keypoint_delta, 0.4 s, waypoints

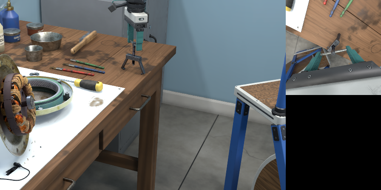R -5 573 1641, 0 100 0, -36 0 93, 80. Camera 686, 2 43 90, 100 -4 0

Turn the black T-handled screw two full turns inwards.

R500495502511500510488500489
